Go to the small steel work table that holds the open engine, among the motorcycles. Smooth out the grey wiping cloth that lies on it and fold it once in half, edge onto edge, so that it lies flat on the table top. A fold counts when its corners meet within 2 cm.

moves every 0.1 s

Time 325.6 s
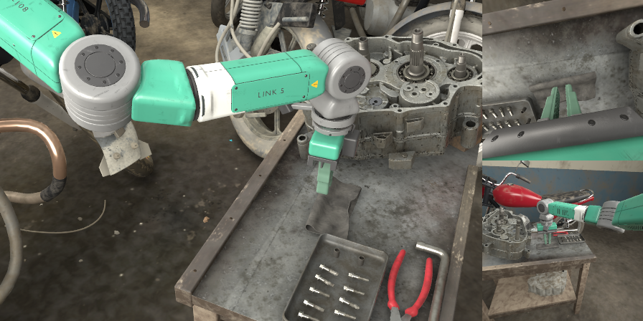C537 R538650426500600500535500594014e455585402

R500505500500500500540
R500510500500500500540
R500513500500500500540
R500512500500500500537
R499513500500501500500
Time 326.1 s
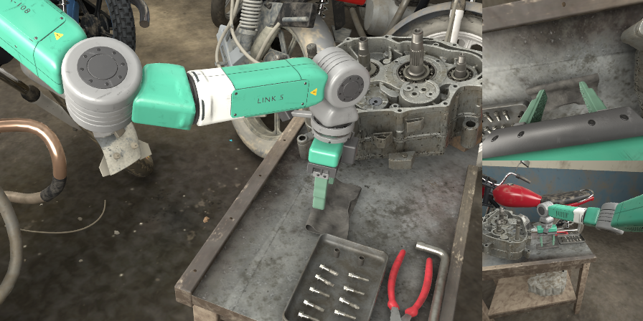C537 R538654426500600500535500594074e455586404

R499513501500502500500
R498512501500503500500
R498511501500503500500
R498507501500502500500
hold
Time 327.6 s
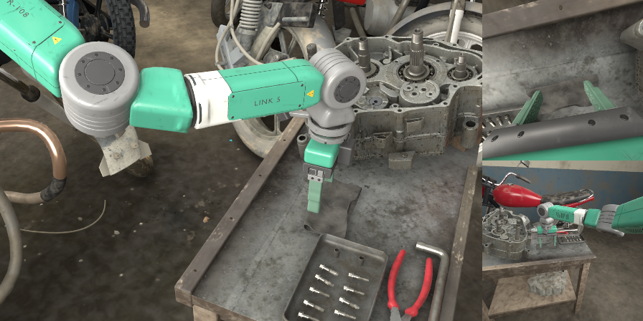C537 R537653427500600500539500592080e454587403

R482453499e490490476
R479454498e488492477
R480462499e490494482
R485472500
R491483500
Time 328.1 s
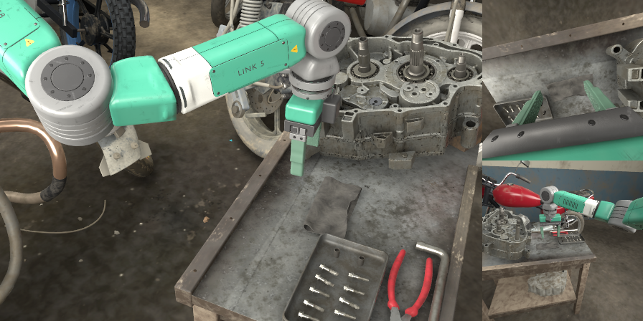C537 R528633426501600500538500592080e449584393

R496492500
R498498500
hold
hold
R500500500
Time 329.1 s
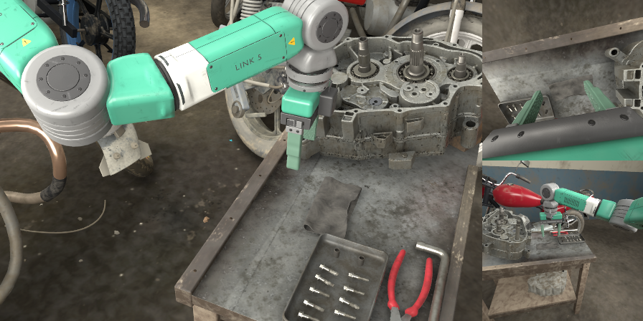C537 R527630426500600500539500592080e448583392

done
